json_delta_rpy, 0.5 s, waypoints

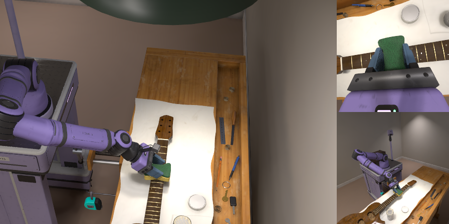R 801 -340 93, 76 0 -64, 0 -100 0, 46. Camera 897 -1430 1484, -5 71 -71, 99 10 3

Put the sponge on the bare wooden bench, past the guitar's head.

{"arm": {"position": {"x": 0.7, "y": 14.2, "z": -0.9}, "rotation": {"roll": 0.1, "pitch": 0.0, "yaw": 0.1}, "grip": 0.47}}
